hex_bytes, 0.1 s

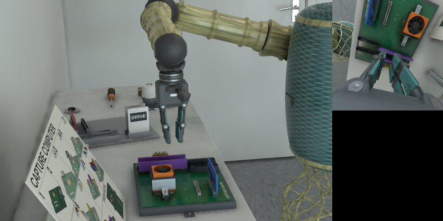R 3 499 1312, 0 100 -1, -99 0 -15, 20. Camera 626, -1 31 95, 100 3 0

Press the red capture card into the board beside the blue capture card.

6C58C87EF8087FA7E6D24
